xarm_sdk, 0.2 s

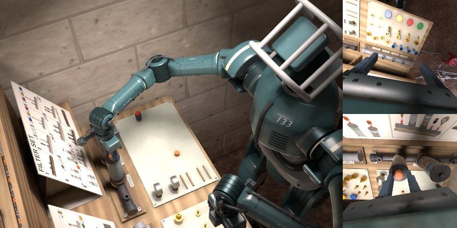R 556 -307 232, 0 0 -100, 19 -98 0, 34. L 406 199 413, 0 0 -100, 0 100 0, 110. Base. Camera 721 586 1530, -27 -57 -78, -88 48 -5
right.set_servo_cartesian([556.4, -307.4, 231.7, -179.8, -0.2, 10.7])
right.set_gripper_position(259)
left.set_servo_cartesian([406.3, 198.9, 413.4, 180.0, 0.0, 180.0])
left.set_gripper_position(850)
base.move(0.0, 0.0, 0.0)

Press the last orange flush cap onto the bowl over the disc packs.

right.set_servo_cartesian([556.2, -307.2, 231.5, -179.8, -0.1, 10.7])
left.set_servo_cartesian([406.1, 198.9, 413.3, 180.0, 0.0, 180.0])
base.move(0.1, -0.1, 0.0)
